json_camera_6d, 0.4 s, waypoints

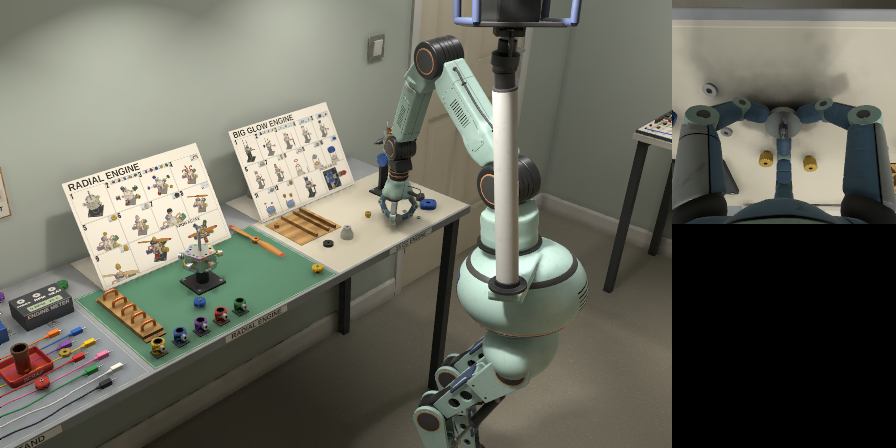R 189 -12 2252, -2 87 49, -96 11 -24, 33, tips 0 -26 132, 21 12 132, -20 12 132. Base. Camera 1871, 2 -88 -48
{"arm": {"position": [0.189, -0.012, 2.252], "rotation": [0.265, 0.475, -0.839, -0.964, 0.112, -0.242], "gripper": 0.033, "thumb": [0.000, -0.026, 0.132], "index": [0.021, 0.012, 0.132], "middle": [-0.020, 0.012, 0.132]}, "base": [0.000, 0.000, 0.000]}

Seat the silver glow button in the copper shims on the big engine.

{"arm": {"position": [0.191, -0.149, 2.195], "rotation": [0.265, 0.475, -0.839, -0.964, 0.112, -0.241], "gripper": 0.018, "thumb": [0.000, -0.022, 0.131], "index": [0.015, 0.009, 0.129], "middle": [-0.013, 0.008, 0.128]}, "base": [0.000, 0.000, 0.000]}
